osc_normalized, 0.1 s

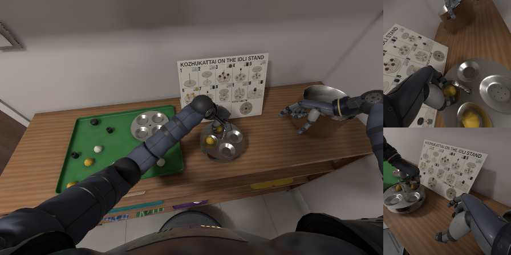R 464 -419 153, -19 46 -87, 93 38 0, 52, tips 15 1 125, 15 92 126, 6 44 74, -10 40 66, -21 39 60. L 508 -150 83, 0 0 -100, -60 80 0, 15, tips 15 -25 124, 15 -66 125, 7 -44 65, -10 -42 57, -22 -41 52. Base. Head -3 55. Camera 122 -5 641, 57 -3 -82, -6 -100 0

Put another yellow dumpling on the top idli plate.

[0.000, 0.000, 0.000, 0.000, 0.000, 0.000, -0.08, 0.000, 0.000, 0.000, 0.000, 0.000, 0.000, 0.000, 0.000, 0.000, 0.000, 0.000, 0.000, 0.000, 0.000, 0.000, 0.003, -0.004, 0.024, 0.000, 0.000, 0.000, 0.64, 0.000, 0.009, 0.000, -0.001, -0.015, 0.001, 0.000, 0.000, 0.000, 0.000, 0.000, 0.000, 0.000, 0.000, 0.000, 0.000, 0.000, 0.000, 0.000, 0.000]
